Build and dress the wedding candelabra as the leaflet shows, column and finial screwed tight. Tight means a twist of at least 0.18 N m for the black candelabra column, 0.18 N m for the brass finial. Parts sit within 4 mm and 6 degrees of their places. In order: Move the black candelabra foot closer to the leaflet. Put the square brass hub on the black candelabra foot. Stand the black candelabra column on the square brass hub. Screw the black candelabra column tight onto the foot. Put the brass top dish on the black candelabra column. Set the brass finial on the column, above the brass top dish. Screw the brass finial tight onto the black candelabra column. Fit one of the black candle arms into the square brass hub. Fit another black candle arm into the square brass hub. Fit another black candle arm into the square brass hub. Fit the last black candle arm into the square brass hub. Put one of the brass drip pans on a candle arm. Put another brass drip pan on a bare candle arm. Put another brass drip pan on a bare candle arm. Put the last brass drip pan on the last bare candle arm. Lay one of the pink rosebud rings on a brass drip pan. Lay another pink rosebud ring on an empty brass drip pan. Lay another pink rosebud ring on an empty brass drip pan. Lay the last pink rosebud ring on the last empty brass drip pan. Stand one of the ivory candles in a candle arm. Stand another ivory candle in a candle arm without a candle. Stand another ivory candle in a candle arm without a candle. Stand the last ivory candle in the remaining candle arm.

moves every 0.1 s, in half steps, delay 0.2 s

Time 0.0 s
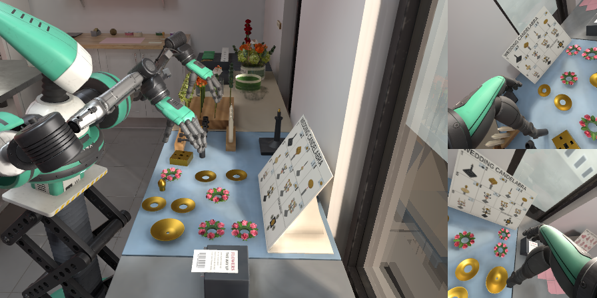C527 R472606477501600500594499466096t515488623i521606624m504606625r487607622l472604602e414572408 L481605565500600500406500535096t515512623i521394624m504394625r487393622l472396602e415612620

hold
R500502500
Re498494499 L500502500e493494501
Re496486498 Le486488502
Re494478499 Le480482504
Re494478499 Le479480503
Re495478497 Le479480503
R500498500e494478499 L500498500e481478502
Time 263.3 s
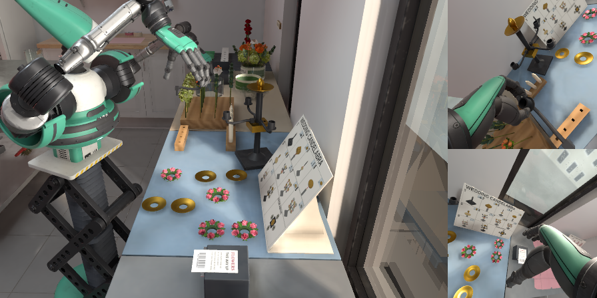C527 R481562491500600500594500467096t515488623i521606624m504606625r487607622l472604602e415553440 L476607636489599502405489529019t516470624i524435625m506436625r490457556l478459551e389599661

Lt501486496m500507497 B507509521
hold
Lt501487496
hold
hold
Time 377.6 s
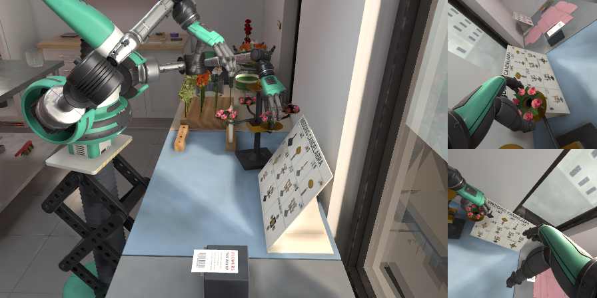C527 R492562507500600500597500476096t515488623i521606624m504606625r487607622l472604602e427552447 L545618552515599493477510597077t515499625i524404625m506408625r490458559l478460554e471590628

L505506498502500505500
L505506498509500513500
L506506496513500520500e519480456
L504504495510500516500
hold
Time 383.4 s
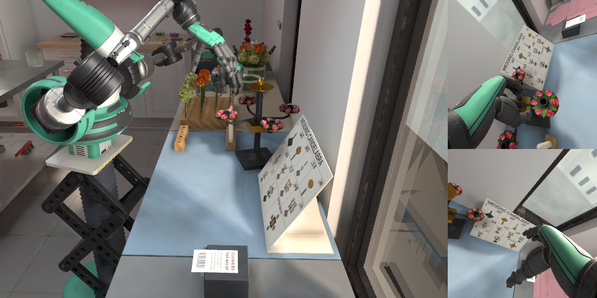C527 R492562506500600500597500476096t515488623i521606624m504606625r487607622l472604602e428552447 L504604585504600498427504569028t516472623i523429625m506429624r490460565l479461558e433586662

L479522615499460502500r500500501
L489526613502460501500e412518515
L497532610502460501500e426516506
L509538605500460500500e438516503
L515544601500460500500
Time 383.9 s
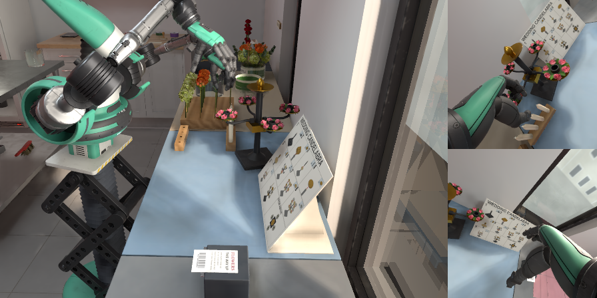C527 R492562506500600500597500476096t515488623i521606624m504606625r487607622l472604602e428552447 L499609612504600499409504542032t515476624i524429625m506429625r490460566l479461559e412589668

L523546594500460500500
L527554587500458500500
L532562576501458498500
L535566564501460498500
L535564546501464498500
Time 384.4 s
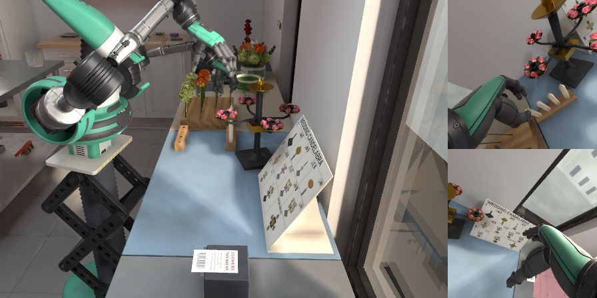C527 R492562506500600500597500476096t515488623i521606624m504606625r487607622l472604602e428552447 L505623638504600500400504503032t515476624i524429625m506429625r490460566l479461559e400590668

L531558528501470498500
L519536511
L508512502500494500500
hold
hold
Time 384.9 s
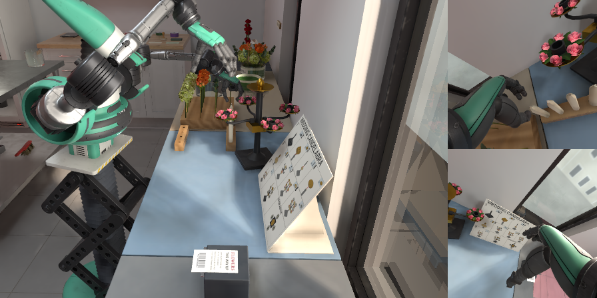C527 R492562506500600500597500476096t515488623i521606624m504606625r487607622l472604602e428552447 L511635646505600501402505482033t515477624i524429625m506429625r490460566l479461559e404589668

hold
hold
L495514497e496510500
L488530497e487508500
L490548497
L496558498
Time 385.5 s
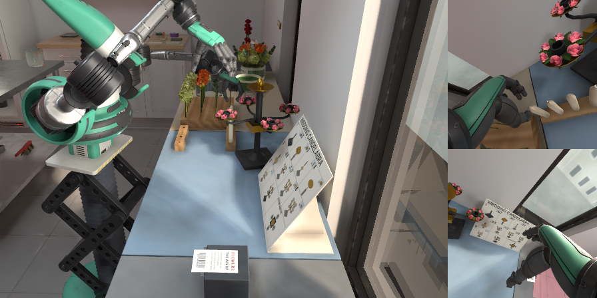C527 R492562506500600500597500476096t515488623i521606624m504606625r487607622l472604602e428552447 L510637645505600501402505482033t515477624i524429625m506429625r490460566l479461559e403590668

L501558498
L500556500
L500546500
L500532500
L500516500
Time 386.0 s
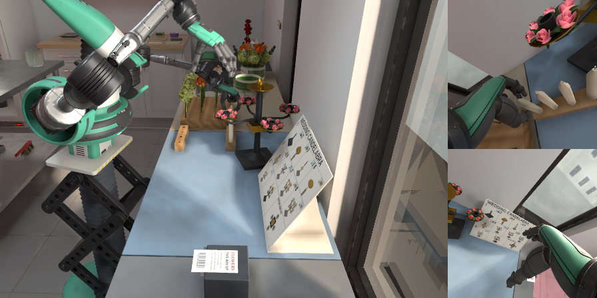C527 R492562506500600500597500476096t515488623i521606624m504606625r487607622l472604602e428552447 L509649645505600501402505482033t515477624i524429625m506429625r490460566l479461559e403590668

hold
hold
hold
Lt500495500i500505500m500506500
Lt500489500i500510500m500511500
Lt500489500i500511500m500512500
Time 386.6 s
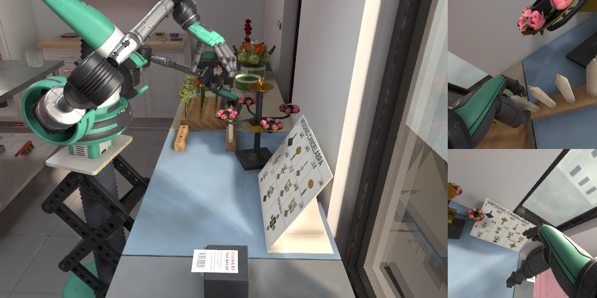C527 R492562506500600500597500476096t515488623i521606624m504606625r487607622l472604602e428552447 L509654645505600501402505482031t515476624i524430625m506430625r490460566l479461559e404590668

Lt501499500i499501500m500501499
Lt501493498i499503499m500503498r500500499l500500499
Lt502485495i498506498m499507497r500500497l500500497
Lt502479493i499511497m499511496l501500497
Lt501485495i499508498m499509497r500500497
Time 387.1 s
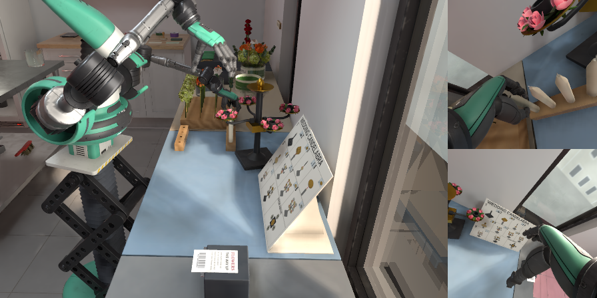C527 R492562506500600500597500476096t515488623i521606624m504606625r487607622l472604602e428552447 L509654645505600501402505482013t515467624i523438625m506438625r490460565l478461558e404590668

Lt501488496i499507498m500506497r500500497l501499498
Lm500506498l501500498
Lr500500497l500500498
Lr500500497l500500498
hold
L500492500t500488496r500499497l500499498
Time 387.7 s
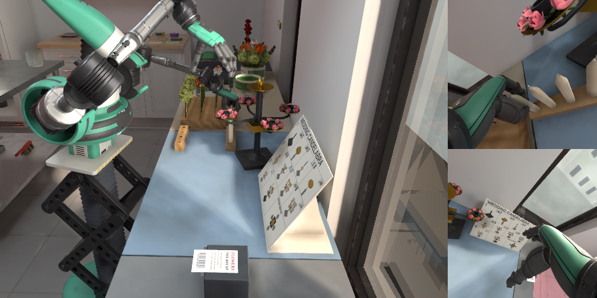C527 R492562506500600500597500476096t515488623i521606624m504606625r487607622l472604602e428552447 L509654645505600501402505482012t516466624i524439625m506440625r490460560l479460554e404590668

L500478500
L502456501
L505434503r500499499l500499499e496506500
L522416506
L547406509500498500500
